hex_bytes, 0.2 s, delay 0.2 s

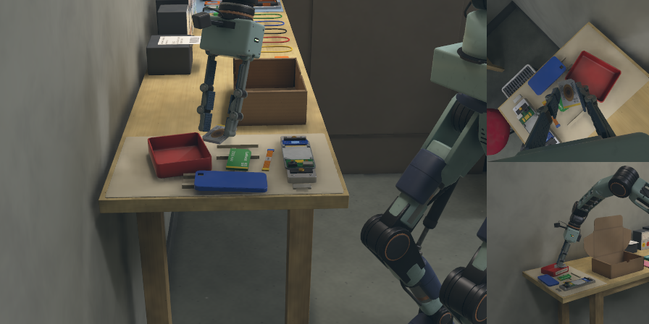R -49 441 1056, -17 93 -34, -88 0 47, 39. Camera 524, 0 44 90, 100 1 0

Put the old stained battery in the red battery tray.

8358DA87178B82A910C0C
